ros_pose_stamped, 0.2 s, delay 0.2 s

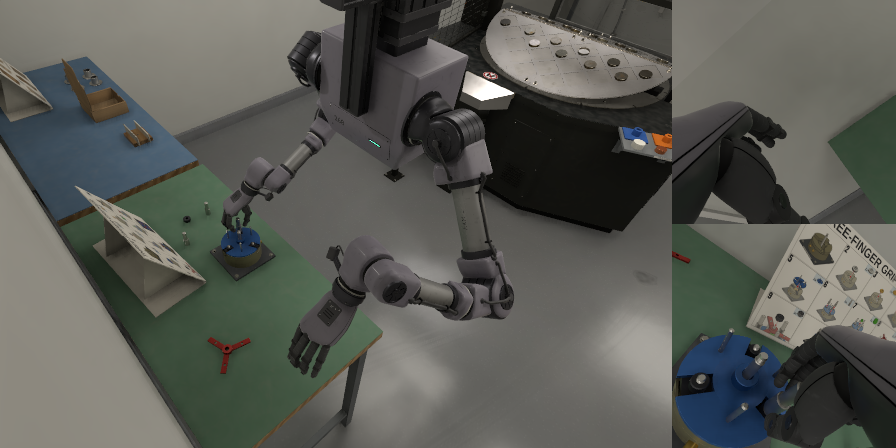R 252 -362 108, 2 0 -100, 98 -18 2, 28, tips 15 25 124, 22 68 125, 5 68 125, -11 40 66, -27 38 60. L 440 270 409, 0 0 -100, -100 0 0, 96, tips 15 12 123, 26 -105 124, 5 -106 125, -16 -106 122, -40 -102 103. Base. Camera 722 572 1193, -49 -48 -72, -74 68 5
right_pose: {position: {x: 0.2517, y: -0.3616, z: 0.1080}, orientation: {x: 0.768, y: 0.641, z: 0.009, w: 0.006}}
right_gripper: {position: 0.0277}
right_thumb: {thumb_x: 0.0147, thumb_y: 0.0253, thumb_z: 0.1240}
right_index: {index_x: 0.0224, index_y: 0.0683, index_z: 0.1252}
right_middle: {middle_x: 0.0050, middle_y: 0.0678, middle_z: 0.1254}
right_ring: {ring_x: -0.0113, ring_y: 0.0399, ring_z: 0.0660}
right_little: {little_x: -0.0270, little_y: 0.0375, little_z: 0.0595}
left_pose: {position: {x: 0.4405, y: 0.2698, z: 0.4094}, orientation: {x: 0.707, y: -0.707, z: 0.000, w: 0.000}}
left_gripper: {position: 0.0960}
left_thumb: {thumb_x: 0.0150, thumb_y: 0.0120, thumb_z: 0.1231}
left_index: {index_x: 0.0259, index_y: -0.1054, index_z: 0.1244}
left_middle: {middle_x: 0.0050, middle_y: -0.1062, middle_z: 0.1253}
left_ring: {ring_x: -0.0161, ring_y: -0.1063, ring_z: 0.1217}
left_little: {little_x: -0.0397, little_y: -0.1020, little_z: 0.1032}
base: {forward: 0.0000, left: 0.0000, turn_left: 0.000}

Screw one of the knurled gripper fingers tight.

right_pose: {position: {x: 0.2519, y: -0.3620, z: 0.1082}, orientation: {x: 0.768, y: 0.640, z: 0.010, w: 0.006}}
right_gripper: {position: 0.0192}
right_thumb: {thumb_x: 0.0147, thumb_y: 0.0293, thumb_z: 0.1240}
right_index: {index_x: 0.0224, index_y: 0.0633, index_z: 0.1252}
right_middle: {middle_x: 0.0050, middle_y: 0.0625, middle_z: 0.1254}
right_ring: {ring_x: -0.0114, ring_y: 0.0401, ring_z: 0.0658}
right_little: {little_x: -0.0272, little_y: 0.0375, little_z: 0.0589}
left_pose: {position: {x: 0.4402, y: 0.2695, z: 0.4095}, orientation: {x: 0.707, y: -0.707, z: 0.000, w: 0.000}}
base: {forward: -0.0001, left: 0.0001, turn_left: 0.000}
